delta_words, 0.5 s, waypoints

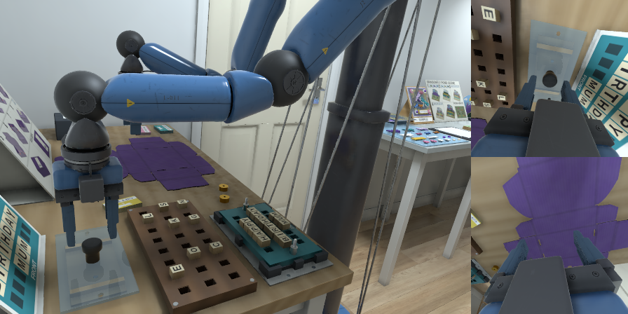R -281 257 936, 0 100 0, -47 0 88, 94. L -210 318 472, 0 100 0, -88 0 -48, 52. Base. Camera 369, 3 33 94, 100 -9 0

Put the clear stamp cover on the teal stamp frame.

R right 0 L left 1 down 32 away 1 B500500500
